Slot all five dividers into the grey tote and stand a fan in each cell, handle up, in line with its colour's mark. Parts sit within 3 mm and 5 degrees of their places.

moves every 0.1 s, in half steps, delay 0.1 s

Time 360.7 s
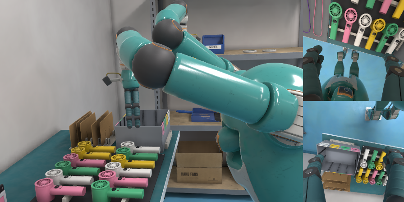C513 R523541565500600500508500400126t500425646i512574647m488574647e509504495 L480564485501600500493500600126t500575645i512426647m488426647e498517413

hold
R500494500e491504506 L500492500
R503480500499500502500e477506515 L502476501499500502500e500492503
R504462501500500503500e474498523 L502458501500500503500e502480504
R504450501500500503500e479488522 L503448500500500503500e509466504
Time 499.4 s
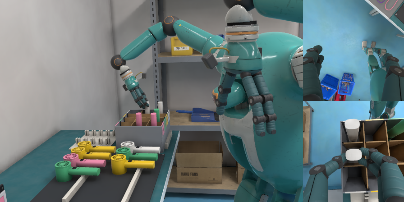C513 R485585614549586488482497402022t500479645i512521647m488517646e520497625 L539544401501600500466500594126t500575645i512426647m488426647e608505379

R500502500m500497499
hold
hold
hold
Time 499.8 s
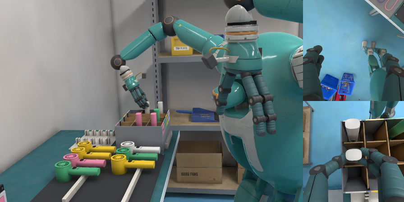C513 R485586614549586488482497402022t500479645i512521647m488517646e520498625 L539544401501600500466500594126t500575645i512426647m488426647e608505379

Re496494492
Re492488484
Re491482479
Rt500508497i500490496m500498499
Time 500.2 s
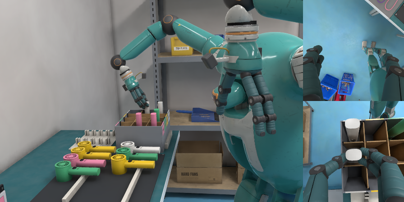C513 R485586614549586488482497402022t500479645i512521647m488517646e519495622 L539544401501600500466500594126t500575645i512426647m488426647e608505379

R500500500t500502499i500497499m500499500
R502504501t500499500i500501500m500501500
Rt500498500i500502500m500503500
Rt500497500i500503500m500504500
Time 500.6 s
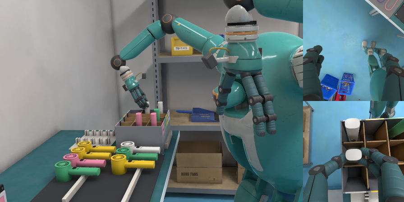C513 R485586614549586488482497402025t500478645i512522647m488518646e518495621 L539544401501600500466500594126t500575645i512426647m488426647e608505379

Rt500496500i500504500m500506500
Rt500495500i500505500m500507501
R499492502i500503500m500506501e506504509
R499482502e513506517
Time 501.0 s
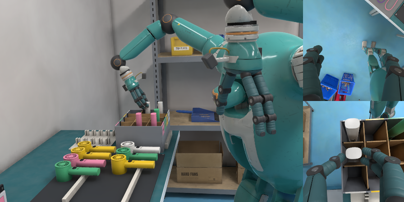C513 R485585614549586488482497402036t500473646i512527647m488525646e519495622 L539544401501600500466500594126t500575645i512426647m488426647e608505379

R500464500e517496514
R504452501m500502500e523492516
R511450498m500501500e533496526
R520460500501502498500e536510536
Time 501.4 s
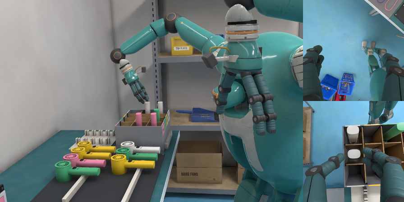C513 R486576614549586488482496402038t500472645i512527647m488527647e524494627 L540544400501600500466500594126t500575645i512426647m488426647e608505379

R521462498
R522462496
R535458493
R554454490
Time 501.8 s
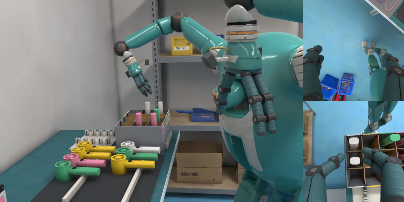C513 R491568613549586488482497402038t500472645i512527647m488527647e532490629 L539544401501600500466500594126t500575645i512426647m488426647e608505379

R570452489e559422469
R581448487499502502500e577438482
R582448478499502504500e591458494
R573454454500500510500e594474503
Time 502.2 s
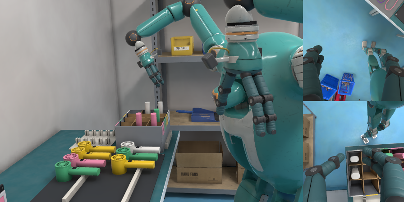C513 R508557609547587488482497402038t500472645i512527647m488527647e549475624 L539544401501600500466500594126t500575645i512426647m488426647e608505379

R553466430503500517500e582494512
R517486411507500525500e547520527
R487508405506500529500e502542538
R471516403505500531500e467556543
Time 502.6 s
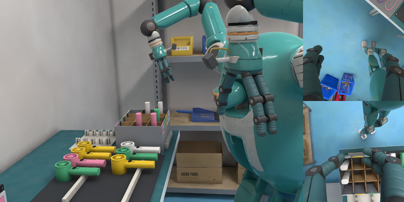C513 R514553594534594492483498402038t500472645i512527647m488527647e560476627 L540544400501600500466500594126t500575645i512426647m488426647e608505379

R465518401505500534500e440554536
R466522404507498532500e416552521
R469520406508498530500e389570516
R475518422504500525500e376602512
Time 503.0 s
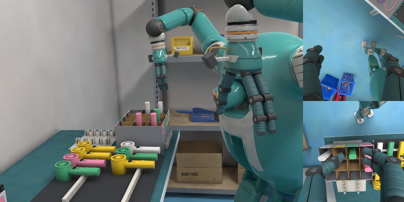C513 R506558570507600499485500401038t500472645i512527647m488527647e540493635 L540544400501600500466500594126t500575645i512426647m488426647e608505379

R479512440500502520500e381620501
R481512447502502518500e386612480
R480512442503500520500e393582453 Le498504499
R477516426505500524500e387566424
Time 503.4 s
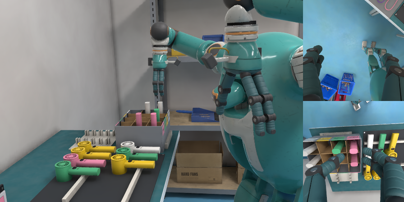C513 R502560559494600500484499401038t500472645i512527647m488527647e520512634 L539544401501600500466500594126t500575645i512426647m488426647e608505379

R471518410506500529500e386546398
R469524403507500532500e398518382
R468522401505500534500e418492377
R470520402505500534500e435478374
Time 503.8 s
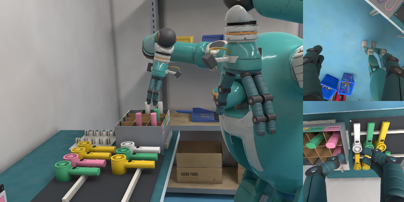C513 R494565537469595505484500401038t500472645i512527647m488527647e492521606 L539544401501600500466500594126t500575645i512426647m488426647e608505379

R470520402505498534500e451466373
R469526403507498532500e465464371
R470530405505500534500e479462369
R472538409505500534500e493464367
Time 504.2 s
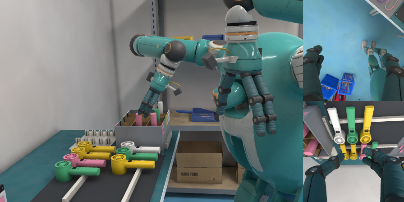C513 R487570515446584510484501401038t500472645i512527647m488527647e484513576 L539543401501600500466500594126t500575645i512426647m488426647e608505379

R476552414507498532500e505472363
R483566421506498529500e515484363
R489576433505498528500e525496365
R494582447504498525500e528520382
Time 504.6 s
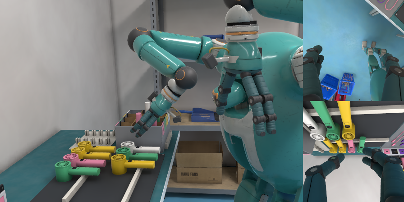C513 R483581499430570513484503401038t500472645i512527647m488527647e485509553 L539544400501600500466500594126t500575645i512426647m488426647e608505379

R499576460503500520500e524544412
R500556476503500512500e517544443
R501534486503498507500e513520465
R500516493e508504481
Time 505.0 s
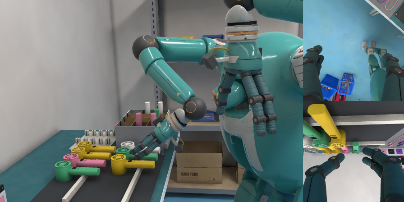C513 R482595492421559515484503401038t500472645i512527647m488527647e491516532 L539544400501600500466500594126t500575645i512426647m488426647e608505379

hold
hold
hold
B499499500
B490495500
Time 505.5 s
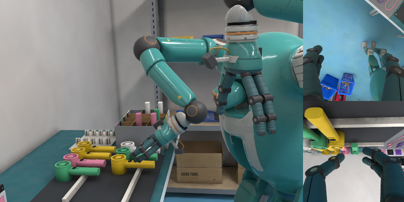C513 R482596491420559515484503401038t500472645i512527647m488527647e492516530 L539544401501600500466500594126t500575645i512426647m488426647e608505379

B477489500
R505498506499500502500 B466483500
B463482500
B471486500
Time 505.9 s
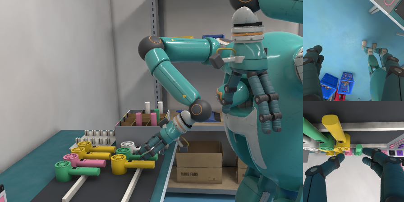C513 R491596500420559515484503401038t500472645i512527647m488527647e502516540 L548544409501600500466500594126t500575645i512426647m488426647e618505389

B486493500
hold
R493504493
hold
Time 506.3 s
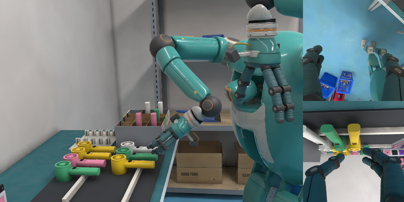C513 R495596505420559514484503401038t500472645i512527647m488527647e505516544 L553543414500600500466500594126t500575645i512426647m488426647e621505392

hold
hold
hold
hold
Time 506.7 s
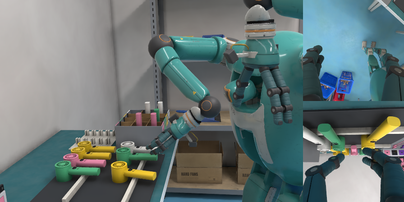C513 R495596504420559514484503401038t500472645i512527647m488527647e504516543 L552543414500600500466500594126t500575645i512426647m488426647e621505392

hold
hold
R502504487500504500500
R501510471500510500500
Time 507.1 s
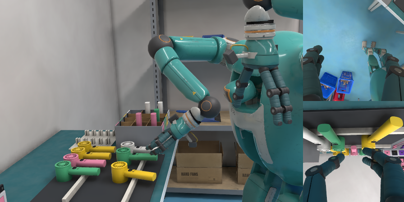C513 R495596504420559515484503401038t500472645i512527647m488527647e505517542 L552543414501600500466500594126t500575645i512426647m488426647e621505392

R501516451497514500500
R503520438497518500500
R504522434497520500500
R502522435496520502500
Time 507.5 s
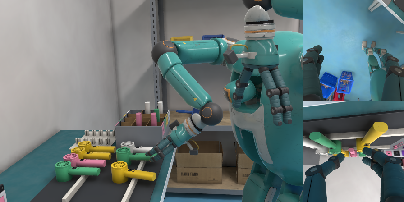C513 R495600495422559522474502404038t500472645i512527647m488527647e509523535 L552544414501600500466500594126t500575645i512426647m488426647e621505392

R500518448498514503500
R500512466499510502500
R501506481
hold
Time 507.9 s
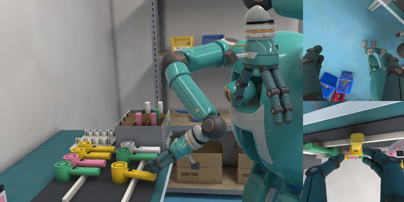C513 R496604483425558532461500408038t500472645i512527647m488527647e516531525 L552544414501600500466500594126t500575645i512426647m488426647e621505392

hold
hold
R494508501t500498500i500502500m500502500
R490518500
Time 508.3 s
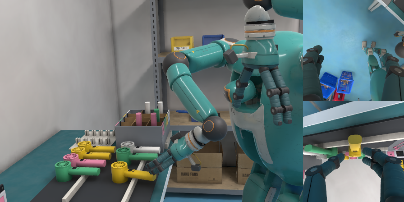C513 R496604483425558531462500408038t500472645i512527647m488527647e516531525 L552543414501600500466500594126t500575645i512426647m488426647e621505392

R488528499e505514496
R487534501
R490530500
R494522501
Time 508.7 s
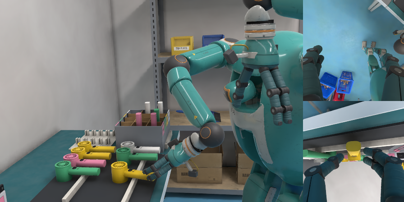C513 R493610483425558531462500408041t500470646i512529647m488529647e517536525 L552543414501600500466500594126t500575645i512426647m488426647e621505392

R497512500
hold
hold
R500500500t500504500i500495500m500496500
R498502499t500512500i500488500m500488500
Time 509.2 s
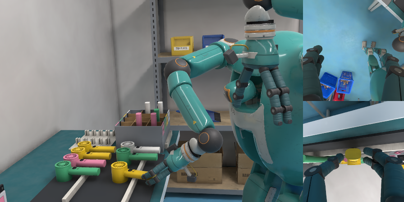C513 R493613483425558531462500408041t500470646i512529647m488529647e517537525 L552543414501600500466500594126t500575645i512426647m488426647e621505392

Rt500512500i500487500m500488500
Rt500511500i500489500m500488500
Rt500507497i500494497m500495498
R502498501t500520490i500485493m500488494
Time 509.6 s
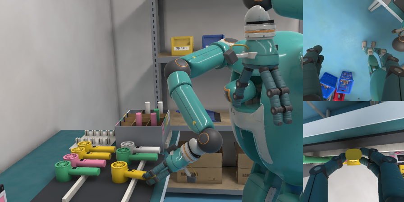C513 R493613483425558531462500408024t500478647i512521648m488519648e518537525 L552543414501600500466500594126t500575645i512426647m488426647e621505392

R500486500t500526486i500480490m500483491
R500470500500502497500t500521490i500483493m500487494
R499442502497500488500t500521491i500479493m500486495
R499416502492496480500m500485495
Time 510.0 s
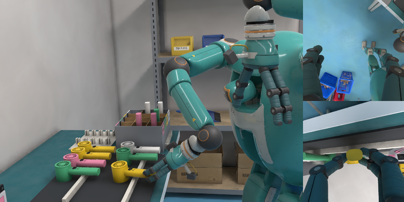C513 R493608483426560531461500408021t500481644i512521646m488518645e515531527 L552544414501600500466500594126t500575645i512426647m488426647e621505392

R497398500490496473500t500522491i500477492m500484495e462414549
R499394502491496469500t500525488i500474490m500482493e467416555
R498392506490496466500t500528486i500472488m500480491e470426562
R498392513490496466500t500530485i500472488m500479491e472434569
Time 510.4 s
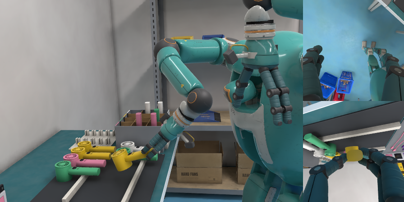C513 R493586483440577523465501406021t500481644i512521647m488517646e507513540 L552543414500600500466500594126t500575645i512426647m488426647e621505392

R500402534491496471500e474444577
R501412557493496475500e474452590
R502428576494498481500e479460598
R504442590494498484500e484468604
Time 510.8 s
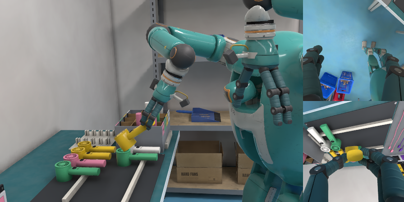C513 R493567490456588516469502405020t500481644i512521647m488517646e502505554 L552544414500600500466500594126t500575645i512426647m488426647e621505392

R507446593496498485500
R505450595498500486500
R504450594498500486500
R504450594498498486500
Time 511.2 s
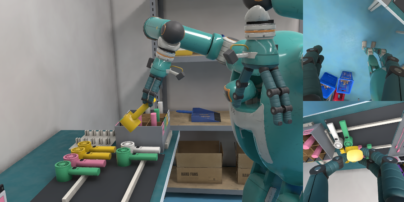C513 R494553513467594512471502404020t500481644i512521647m488517646e500498584 L552544414501600500466500594126t500575645i512426647m488426647e621505392

R505452595497498488500
R506454598498498486500
R505460600497498483500
R504470601496498482500e544498606
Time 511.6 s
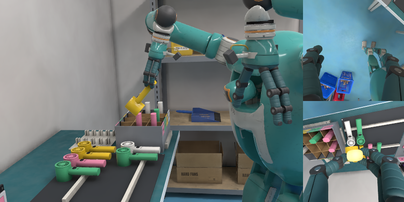C513 R495544532475597508473502404020t500481644i512521647m488517646e504496602 L552544414500600500466500594126t500575645i512426647m488426647e621505392

R506480605494498481500
R506490605494498478500
R504496607495498476500
R504498607494496478500
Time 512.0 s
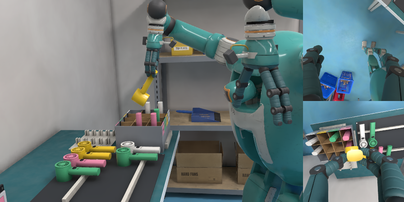C513 R497539558492600503475501403020t500481644i512521647m488517646e519499630 L552543414500600500466500594126t500575645i512426647m488426647e621505392

R505498610494496478500t500529485i500471487
R506500608495498476500
R504500607493496475500
R505502602493496475500
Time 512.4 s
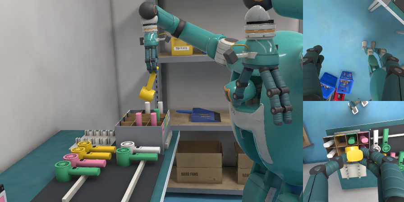C513 R498539582510599497478499402020t500481644i512521647m488517646e535501645 L552543414500600500466500594126t500575645i512426647m488426647e621505392

R503512574493496473500
R500520542491494469500
R496524516491494469500
R495524504492496470500
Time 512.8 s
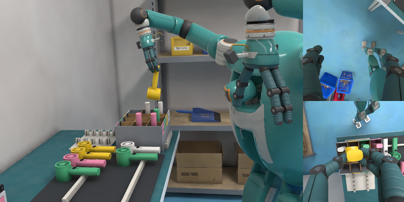C513 R499542596532594491481497402020t500481644i512521647m488517646e537503647 L552543414500600500466500594126t500575645i512426647m488426647e621505392

R497518500494496478500
R500510500497498488500
hold
hold
